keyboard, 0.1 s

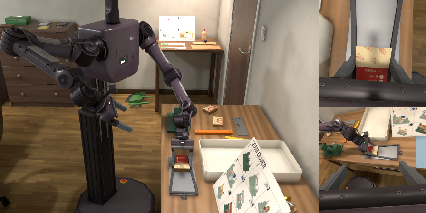R -126 592 1096, 68 64 37, 27 26 -93, 110. L 116 928 1260, -1 89 -46, -100 0 2, 71. Base. Camera 1740, 0 44 90, 100 -1 0

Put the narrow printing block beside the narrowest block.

L> f1 z13
